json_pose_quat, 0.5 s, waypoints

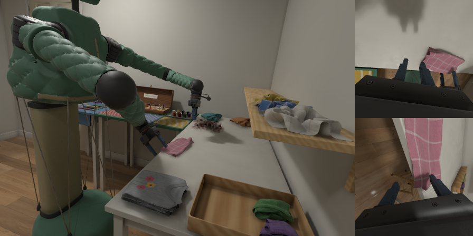R 566 41 775, 72 -6 -69, 69 -6 73, 80. L 677 326 912, 7 -21 -98, -1 -98 21, 31. Base. Camera 931 -849 1213, -29 92 -25, 94 32 8
{"right": {"position": [0.566, 0.041, 0.775], "rotation": [0.291, 0.677, 0.621, 0.267], "gripper": 0.080}, "left": {"position": [0.677, 0.326, 0.912], "rotation": [0.106, 0.994, -0.001, 0.035], "gripper": 0.031}, "base": [0.000, 0.000, 0.000]}

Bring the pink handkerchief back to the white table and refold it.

{"right": {"position": [0.569, 0.041, 0.787], "rotation": [0.320, 0.685, 0.591, 0.279], "gripper": 0.012}, "left": {"position": [0.677, 0.326, 0.911]}}
